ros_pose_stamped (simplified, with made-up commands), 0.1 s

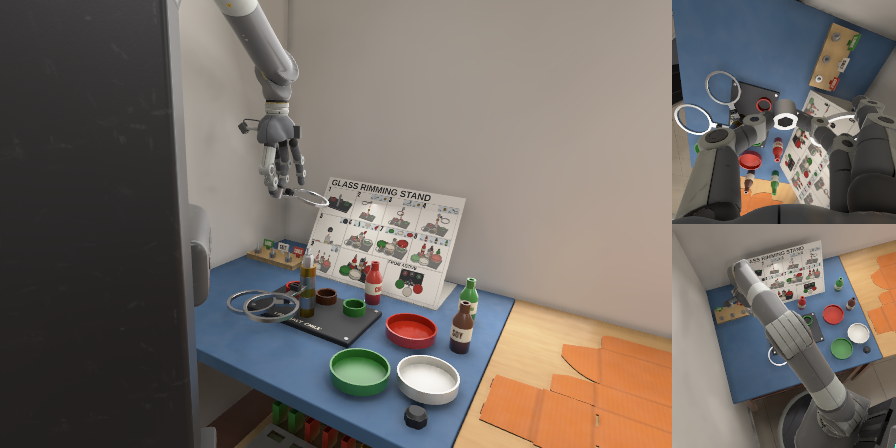R 583 -268 279, 1 -1 -100, 84 -54 2, 24, tips 0 -23 175, 30 97 176, 0 24 177, -30 95 176. Base. Camera -484 -128 499, 92 -26 -29, -26 -96 5
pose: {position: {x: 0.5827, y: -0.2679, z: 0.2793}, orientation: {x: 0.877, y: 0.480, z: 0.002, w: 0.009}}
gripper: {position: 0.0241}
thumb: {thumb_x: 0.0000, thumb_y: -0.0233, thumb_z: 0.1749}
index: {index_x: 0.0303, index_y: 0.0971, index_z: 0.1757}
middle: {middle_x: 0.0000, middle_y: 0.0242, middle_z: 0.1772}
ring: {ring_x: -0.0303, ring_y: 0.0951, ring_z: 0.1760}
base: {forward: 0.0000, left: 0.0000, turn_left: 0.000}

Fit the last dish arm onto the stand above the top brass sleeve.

pose: {position: {x: 0.5669, y: -0.2708, z: 0.2909}, orientation: {x: 0.932, y: 0.361, z: 0.001, w: 0.008}}
gripper: {position: 0.0092}
thumb: {thumb_x: 0.0000, thumb_y: 0.0021, thumb_z: 0.1636}
index: {index_x: 0.0303, index_y: 0.0967, index_z: 0.1759}
middle: {middle_x: 0.0000, middle_y: -0.0168, middle_z: 0.1565}
ring: {ring_x: -0.0303, ring_y: 0.0954, ring_z: 0.1758}
base: {forward: 0.0001, left: 0.0000, turn_left: 0.000}
